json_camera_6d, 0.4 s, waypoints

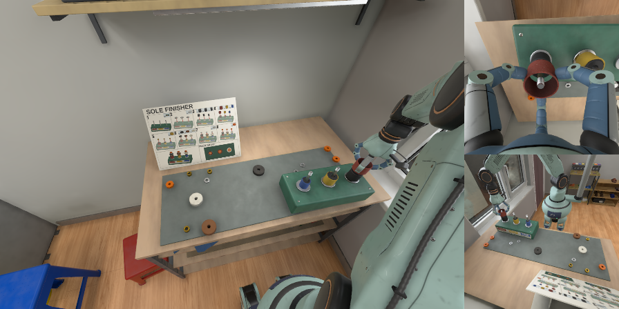R 501 43 689, 0 65 76, -94 -26 22, 48, tips 0 -33 136, 28 16 136, -27 15 136. Base. Camera 1534, 0 -65 -76
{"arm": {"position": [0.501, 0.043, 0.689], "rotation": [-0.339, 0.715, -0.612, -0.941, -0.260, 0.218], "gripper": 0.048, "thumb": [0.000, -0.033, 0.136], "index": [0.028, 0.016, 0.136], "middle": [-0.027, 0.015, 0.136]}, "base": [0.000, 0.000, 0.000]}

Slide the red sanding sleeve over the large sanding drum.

{"arm": {"position": [0.502, 0.051, 0.698], "rotation": [-0.345, 0.714, -0.609, -0.939, -0.260, 0.226], "gripper": 0.032, "thumb": [0.000, -0.022, 0.132], "index": [0.016, 0.008, 0.131], "middle": [-0.015, 0.007, 0.130]}, "base": [0.000, 0.000, 0.000]}
